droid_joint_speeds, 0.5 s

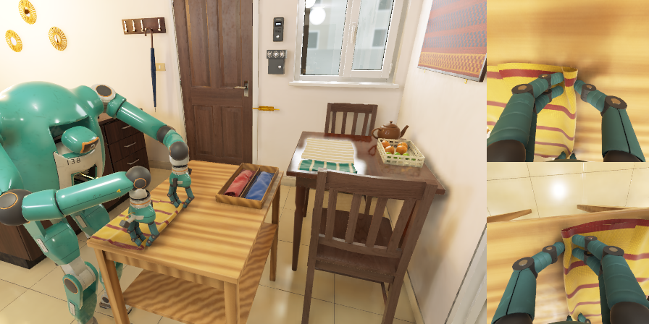R joints 62 31 -42 80 57 -101 -133, 501 -133 778, -8 0 -100, -100 0 8, 11, tips 0 -14 146, 12 14 147, -12 14 147. L joints 62 30 -45 82 57 -101 -129, 490 108 778, -8 0 -100, 100 -1 -8, 14, tips 0 17 145, 12 -14 147, -12 -14 147. Torso joints 461. Base. Camera 1051 -683 1356, -31 87 -39, 94 34 -1

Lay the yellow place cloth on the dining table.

[-0.01, 0.00, 0.00, 0.03, 0.00, 0.00, 0.01, 1.00, 0.000, 0.016, -0.001, 0.000, -0.016, -0.001, 0.000, -0.014, -0.001, -0.02, 0.01, 0.00, 0.03, 0.00, 0.00, 0.02, 1.00, 0.000, -0.009, 0.000, 0.000, 0.016, -0.001, 0.000, 0.013, 0.000, 0.000, 0.000, 0.000, 0.000]
